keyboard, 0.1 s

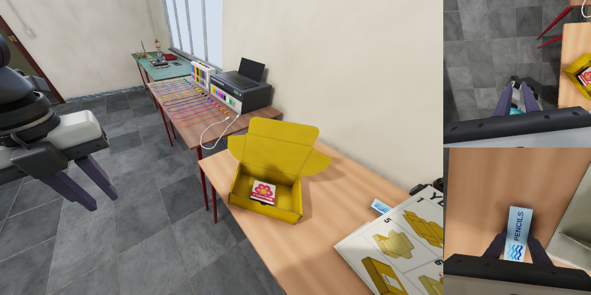R 647 559 227, 0 100 0, -80 0 -61, 54. L -240 273 151, 0 100 0, 80 0 60, 26. Base. Camera 576, 0 67 74, 100 0 0

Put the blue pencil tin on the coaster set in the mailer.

R> a4 r15 w3 q1 x10
